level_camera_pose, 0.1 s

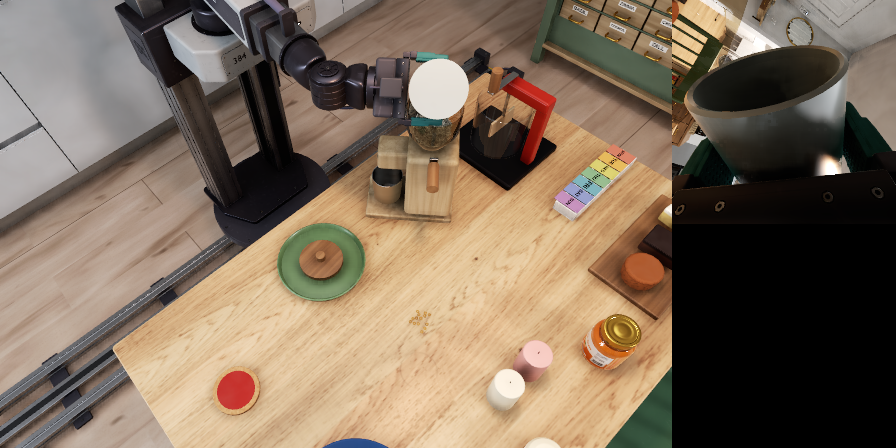R 123 593 651, 99 0 -16, 11 -73 68, 90. Camera 954, -7 83 55, 100 8 0
R531648413599500484511427568090

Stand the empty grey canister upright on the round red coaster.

R530648411599500484509420559080
